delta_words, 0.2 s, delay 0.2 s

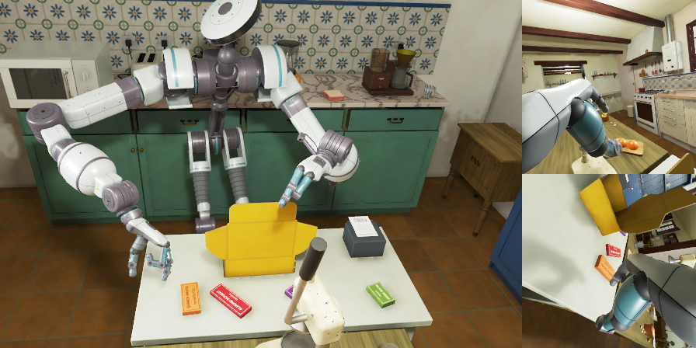R -301 952 922, -10 81 -59, 100 7 -6, 50, tips 22 10 153, 22 106 154, 8 55 93. L 92 662 922, -58 69 -44, 8 58 81, 48, tips 21 -11 153, 22 -104 155, 8 -54 92. Base. Camera 1034, 2 53 85, 100 -4 0

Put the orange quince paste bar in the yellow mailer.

R right 36 down 23 near 8 tipaway 17 ccw 5 tipleft 1 open 1t500500500i500500500m500500499 L right 23 down 83 near 51 tipaway 5 cw 13 tipright 7 open 1t500500500i500499500 B500500500
